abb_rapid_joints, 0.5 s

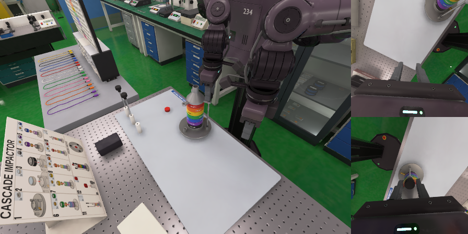R joints 146 -10 -124 113 -29 35 -82, 334 75 235, 0 0 -100, 89 47 0, 35. L joints 144 63 -135 124 -82 20 77, 390 299 263, 0 0 -100, -91 -41 0, 35. Torso joints 762. Base. Camera 728 465 652, -36 -62 -70, -82 56 -7
T_ROB_R: MoveAbsJ [145.5,-9.8,-123.5,113.1,-29.1,35.3,-81.9], vmax, fine, tool0;
T_ROB_R: g_MoveTo 35.5;
T_ROB_L: MoveAbsJ [144.1,63.1,-135.5,124.0,-81.9,20.4,77.4], vmax, fine, tool0;
T_ROB_L: g_MoveTo 35.1;
Set_torso [761.9];
Set_base [0.0,0.0,0.0];

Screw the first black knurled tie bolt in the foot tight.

T_ROB_R: MoveAbsJ [145.7,-9.8,-123.6,113.1,-29.0,35.3,-133.0], vmax, fine, tool0;
T_ROB_R: g_MoveTo 0.4;
T_ROB_L: MoveAbsJ [144.1,63.2,-135.5,124.1,-81.9,20.4,77.4], vmax, fine, tool0;
Set_base [0.0,-0.1,0.0];
